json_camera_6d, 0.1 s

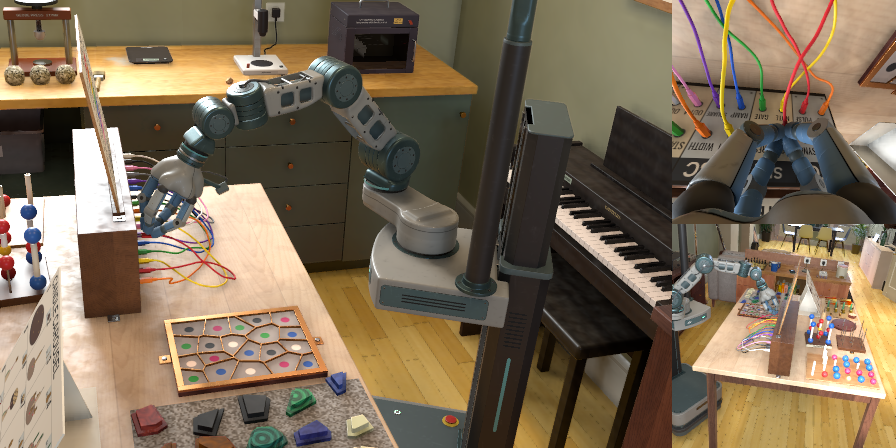R -380 4 1657, -52 83 21, -26 8 -96, 0, tips 0 -10 159, 13 0 159, 0 8 157, -11 0 158. Base. Camera 925, 7 -89 -45
{"arm": {"position": [-0.380, 0.004, 1.657], "rotation": [0.815, 0.552, -0.175, -0.259, 0.077, -0.963], "gripper": 0.000, "thumb": [0.000, -0.010, 0.159], "index": [0.013, 0.000, 0.159], "middle": [0.000, 0.008, 0.157], "ring": [-0.011, 0.000, 0.158]}, "base": [0.000, 0.000, 0.000]}

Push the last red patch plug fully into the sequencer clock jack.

{"arm": {"position": [-0.387, 0.004, 1.655], "rotation": [0.813, 0.554, -0.178, -0.258, 0.071, -0.963], "gripper": 0.000, "thumb": [0.000, 0.010, 0.147], "index": [-0.014, 0.000, 0.142], "middle": [0.000, -0.016, 0.142], "ring": [0.015, 0.000, 0.142]}, "base": [0.000, 0.000, 0.000]}
